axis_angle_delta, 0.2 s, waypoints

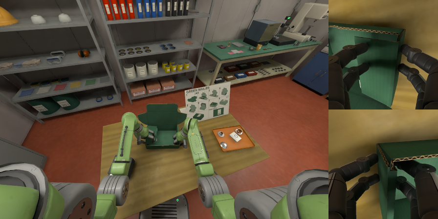R 463 -95 29, 1 20 -98, -5 98 20, 7, tips 19 -14 144, 18 9 143, -18 9 143, -18 -13 144. L 456 120 85, 1 -32 -95, -4 95 -32, 49, tips 18 33 147, 18 -32 147, -18 -32 147, -18 33 147. Base. Camera 110 3 812, 65 1 -76, 2 -100 0

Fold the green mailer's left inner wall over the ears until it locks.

right position: 0.0 0.0 -0.1; rotation: 0.84 0.49 0.25 0.2; gripper: 0.0; thumb: 0.0 0.2 -0.1; index: 0.0 -0.5 -0.2; middle: 0.0 -0.5 -0.3; ring: 0.0 0.4 -0.1
left position: 0.0 0.0 -1.0; rotation: 1.00 0.04 0.00 6.2; gripper: 4.4; thumb: 0.0 -0.1 0.0; index: 0.0 0.6 -0.1; middle: 0.0 0.6 -0.1; ring: 0.0 0.0 0.0
base: 0.0 0.0 0.0
